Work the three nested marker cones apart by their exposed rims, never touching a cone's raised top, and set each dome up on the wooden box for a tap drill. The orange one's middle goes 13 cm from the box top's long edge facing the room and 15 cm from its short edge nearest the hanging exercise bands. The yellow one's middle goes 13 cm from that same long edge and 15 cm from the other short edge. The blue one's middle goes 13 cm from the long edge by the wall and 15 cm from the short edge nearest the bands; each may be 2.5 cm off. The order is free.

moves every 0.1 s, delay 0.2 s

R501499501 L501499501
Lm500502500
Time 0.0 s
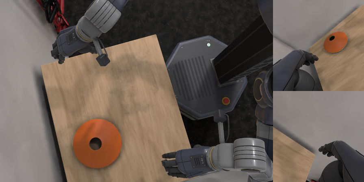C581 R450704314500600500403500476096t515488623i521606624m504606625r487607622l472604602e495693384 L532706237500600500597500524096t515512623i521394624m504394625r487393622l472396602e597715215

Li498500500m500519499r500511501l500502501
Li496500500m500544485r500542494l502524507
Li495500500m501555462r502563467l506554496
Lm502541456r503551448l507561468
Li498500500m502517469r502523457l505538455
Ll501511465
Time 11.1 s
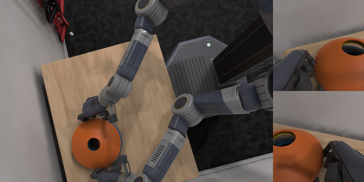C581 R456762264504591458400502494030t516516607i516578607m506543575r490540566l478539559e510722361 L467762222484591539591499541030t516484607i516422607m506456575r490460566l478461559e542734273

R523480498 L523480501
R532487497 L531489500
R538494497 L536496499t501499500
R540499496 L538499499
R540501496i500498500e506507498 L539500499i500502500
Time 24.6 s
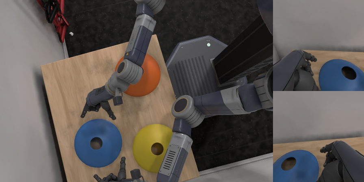C581 R460751268495577436400500507072t515487623i515606624m506543575r490540566l478539559e510726374 L471751221466577555585500553072t515512623i515395624m506456575r490460566l478461559e543735272

R501530498 L500530504
R501527497e506506497 L500527504
R501519497e503502496 L499520504
R500510497e501500495 L499511505
R500504495e500498493 L498503507
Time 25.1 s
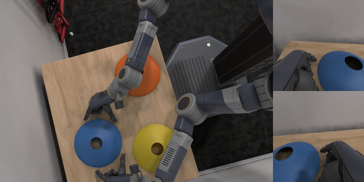C581 R460766266496577436400500507072t515487623i515606624m506543575r490540566l478539559e513730372 L471766222466577555585500553072t515512623i515395624m506456575r490460566l478461559e547739274

R501500493e500497492 L497500507
R500499495e499497494 L496499508
R497499505e499500503 L495499513e498500509
R493499517e499503513 L492499520
R488499530e500505523 L488499529
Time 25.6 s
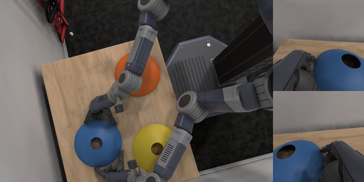C581 R459767264495577436400500507072t515487623i515606624m506543575r490540566l478539559e513730370 L468767227466577555585500553072t515512623i515395624m506456575r490460566l478461559e547740277

R485499537e501506530 L485499537
R484499540e502505531 L484499541
R484500541e503504531 L484499540
R484499540e503502530 L484499540
R484500540e503501528 L483500540
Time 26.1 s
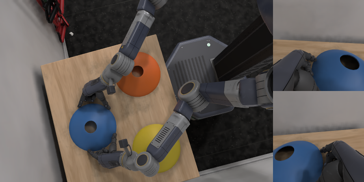C581 R451767284495576436400500507072t515487623i515606624m506543575r490540566l478539559e514733386 L460767246466577554585500553072t515512623i515395624m506456575r490460566l478461559e551742288

R484500540e504500527 L483500540
R484500540e504498526 L484499540
R484499539e503497525 L485499540
R484499537e502495523 L485500537
R488500529e502495517 L488500529
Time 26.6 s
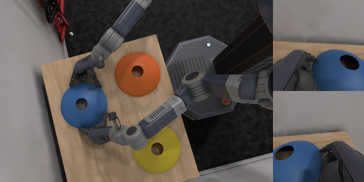C581 R442767306495576436400500507072t515487623i515606624m506543575r490540566l478539559e517733401 L451767268466577554585500553072t515512623i515395624m506456575r490460566l478461559e554743297

R492500520e501496511 L492499520
R497499510e500498505 L496499510
Re499499501
Rt500501500
hold
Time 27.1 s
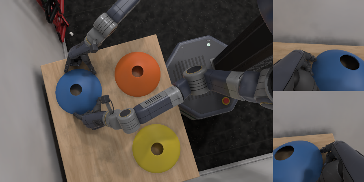C581 R438767316495576436400500507072t515487623i516606624m506543575r490540566l478539559e518731407 L446767278466577554585500553072t515512623i515395624m506456575r490460566l478461559e554742301

hold
hold
R501499498 L502500499
L502500498
R501499499
L501499499
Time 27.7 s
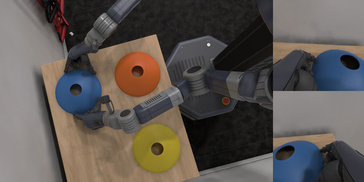C581 R438767315496576436400500507072t515488623i516606624m506543575r490540566l478539559e517731407 L447767278466577554585500553072t515512623i515395624m506456575r490460566l478461559e554742301

hold
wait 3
R502498505 L504498495
R503494510 L507494491
R504484511 L509484491
R505474510 L509474494
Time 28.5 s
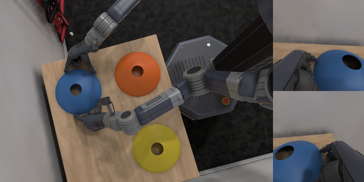C581 R438766317495577436400500507071t515488623i515606624m506543575r490540566l478539559e518731408 L448766275466577554585500553072t515512623i515395624m506456575r490460566l478461559e554742300

R507467510e497490512 L510467495
R510464509e497489513 L513464496
R515464510e500491514 L519464497
R521464512e503493515 L525465499
R527467512e506496516 L529467502
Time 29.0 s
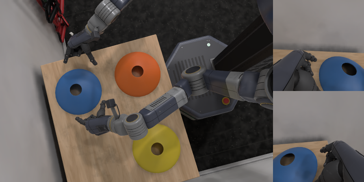C581 R443749323495576436400500507071t515488623i515606624m506543575r490540566l478539559e519727416 L455749273466577554585500553072t515512623i515395624m506456575r490460566l478461559e552741301

R529471512e508497515 L531471503
R523479509e506498511 L525478503
R515486506e503498507 L516486501
R508493502e501499503 L508494500
Re500499501
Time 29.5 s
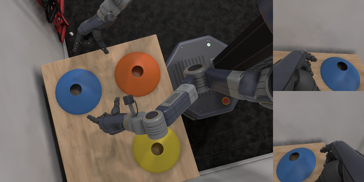C581 R455735329495576436400500507071t515488623i515606624m506543575r490540566l478539559e522726422 L468735274466577554585500553072t515512623i515395624m506456575r490460566l478461559e554742302

hold
hold
hold
hold
hold
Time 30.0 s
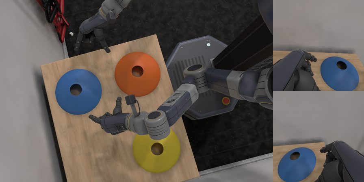C581 R456734329495576436400500507071t515488623i515606624m506543575r490540566l478539559e522726423 L469734274466577554585500553072t515512623i515395624m506456575r490460566l478461559e554742302

hold
hold
hold
hold
hold
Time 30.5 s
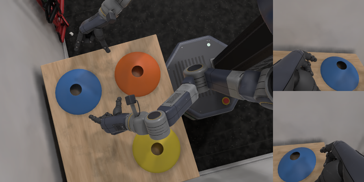C581 R455734329495576436400500507071t515488623i515606624m506543575r490540566l478539559e522726423 L469734274466577554585500553072t515512623i515395624m506456575r490460566l478461559e554742302

done
